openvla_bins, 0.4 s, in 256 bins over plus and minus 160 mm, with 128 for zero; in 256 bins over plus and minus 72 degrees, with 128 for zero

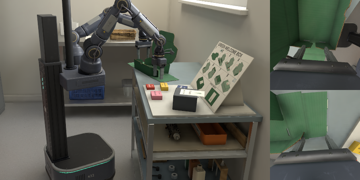R 148 -92 1812, -2 94 34, 43 32 -85, 72. L 61 -246 2099, 0 94 34, -90 15 -41, 67. Base. Camera 554, 2 -94 -34

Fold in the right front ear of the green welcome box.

136 110 175 128 128 128 166 128 128 128 128 128 128 159 128 128 128
